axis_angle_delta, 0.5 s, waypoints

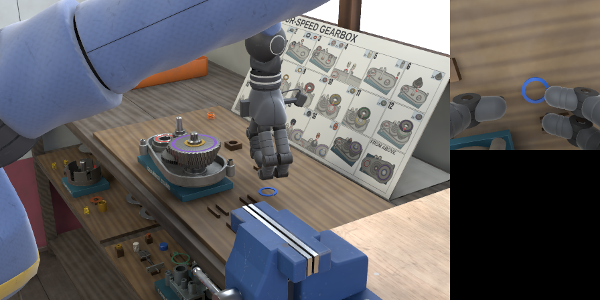R 631 -269 55, 0 0 -100, -59 -81 0, 37, tips 0 -30 159, 15 29 160, -15 29 160. Base. Camera -298 -922 597, 71 58 -40, 62 -78 -2

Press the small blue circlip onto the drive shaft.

position: -0.8 -1.3 -0.8; rotation: 0.02 0.01 1.00 6.0; gripper: 3.7; thumb: 0.0 0.0 0.0; index: 0.0 0.1 0.0; middle: 0.0 0.0 0.0
base: 0.0 0.0 0.0
